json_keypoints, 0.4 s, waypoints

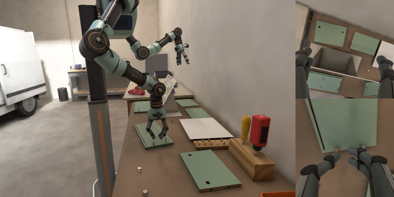R 144 -362 67, 0 0 -100, 99 -14 0, 16, tips 0 -19 147, 12 14 147, -12 14 147. L 576 159 374, 21 -9 -97, -3 -100 9, 126, tips 0 75 145, 12 -74 147, -12 -74 147. Base. Camera -124 -1084 458, 29 92 -25, 95 -31 -4
{"right": {"points": [143.9, -361.8, 186.9, 126.1, -359.3, 67.0, 161.5, -364.3, 66.9], "thumb": [0.0, -18.5, 147.3], "index": [11.5, 14.2, 147.0], "middle": [-11.5, 14.5, 146.5]}, "left": {"points": [550.4, 170.5, 490.5, 573.5, 86.6, 380.2, 578.3, 232.0, 367.3], "thumb": [0.0, 75.1, 145.5], "index": [11.5, -74.1, 146.5], "middle": [-11.5, -74.1, 146.5]}, "base": [0.0, 0.0, 0.000]}

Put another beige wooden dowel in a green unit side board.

{"right": {"points": [221.5, -403.8, 204.5, 207.5, -393.9, 84.6, 235.0, -412.9, 84.5], "thumb": [0.0, -16.1, 146.0], "index": [11.5, 14.1, 147.0], "middle": [-11.5, 14.6, 146.5]}, "left": {"points": [549.5, 170.6, 490.7, 572.7, 86.7, 380.4, 577.6, 232.2, 367.6]}, "base": [0.0, 0.2, 0.000]}
